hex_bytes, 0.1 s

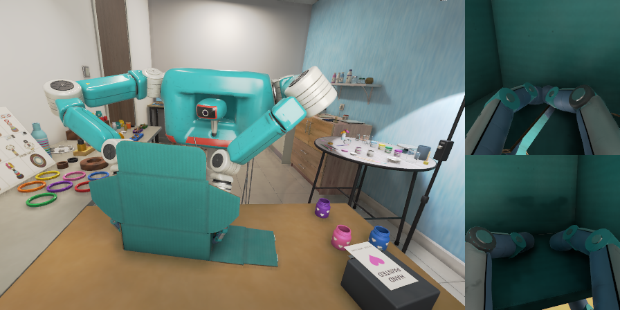R -245 393 484, 23 92 -31, -75 -3 -66, 23, tips 0 -19 119, 18 0 119, 0 17 119, -17 0 119. L -32 409 475, -12 88 -46, -64 29 72, 6, tips 0 6 122, 4 0 121, 0 -14 119, -11 0 117. Base. Camera 425, 2 32 95, 100 -6 0

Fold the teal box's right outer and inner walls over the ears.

8017FE7F482281C7FDFFF8007F880C80380080E800800800801800810800800800800800800FFF800800800800800800800800800800800800800800800
